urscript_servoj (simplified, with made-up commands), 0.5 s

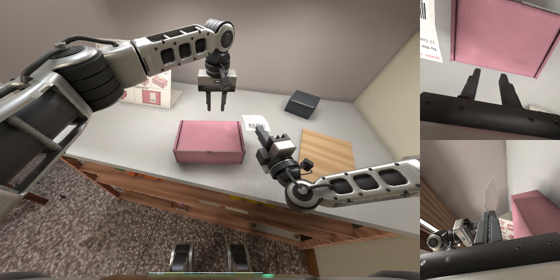R joints 73 55 -124 135 -46 -81 24, 431 -156 146, 98 20 -1, -1 0 -100, 0. L joints 91 0 -85 56 87 -93 54, 533 -21 162, 3 0 -100, 2 100 0, 36. Torso joints 386. Base. Head 0 49. Camera 118 0 457, 66 0 -75, 0 -100 0
right: servoj([1.2786, 0.9611, -2.1582, 2.3553, -0.8087, -1.4201, 0.4117])
right: rq_move(254)
left: servoj([1.5925, 0.0057, -1.4895, 0.9733, 1.5178, -1.6310, 0.9409])
left: rq_move(172)
set_torso([0.386])
set_base([0.000, 0.000, 0.0000])
set_head([-0.0014, 0.8494])

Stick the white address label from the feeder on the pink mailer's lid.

right: servoj([1.1441, 0.5650, -2.0488, 2.2232, -0.7275, -1.6272, 0.2774])
right: rq_move(255)
left: servoj([1.5915, 0.0059, -1.4900, 0.9743, 1.5171, -1.6296, 0.9414])
set_torso([0.387])
set_base([0.000, 0.000, -0.0003])
